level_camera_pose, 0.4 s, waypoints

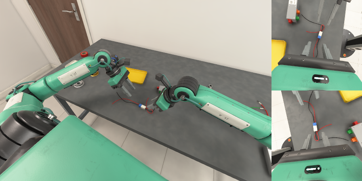R 81 475 347, -47 83 29, 53 1 85, 36. L -26 448 409, 56 80 -21, -38 3 -92, 40. Camera 1337, 0 73 68, 100 0 0
R520619337453583529553501585036 L493612352556580479462503408040

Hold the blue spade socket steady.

R517624338454584529553500585036 L501624347548582469446499416036
